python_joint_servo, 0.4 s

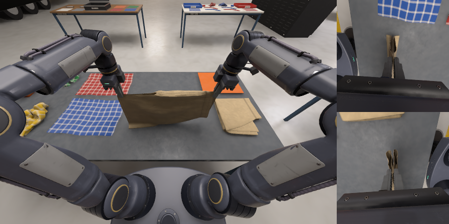R joints 8 14 20 81 -16 88 -78, 444 -223 1087, 0 14 -99, -100 -1 0, 5. L joints -11 13 2 82 -20 89 -76, 443 228 1088, 0 -1 -100, 100 1 0, 4. Torso joints 452. Base. Head 0 52. Camera 48 0 1459, 61 0 -79, 0 -100 0
right.servo_j([0.133, 0.236, 0.348, 1.422, -0.282, 1.543, -1.356])
right.gripper.move(0.005)
left.servo_j([-0.185, 0.233, 0.029, 1.432, -0.344, 1.550, -1.332])
left.gripper.move(0.004)
torso.move(0.452)
base.move(0.000, 0.000, 0.000)
head.move(0.000, 0.909)

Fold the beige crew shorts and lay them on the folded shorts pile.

right.servo_j([0.137, 0.100, 0.354, 1.504, -0.238, 1.593, -1.359])
right.gripper.move(0.000)
left.servo_j([-0.214, 0.104, 0.047, 1.516, -0.342, 1.612, -1.301])
left.gripper.move(0.006)
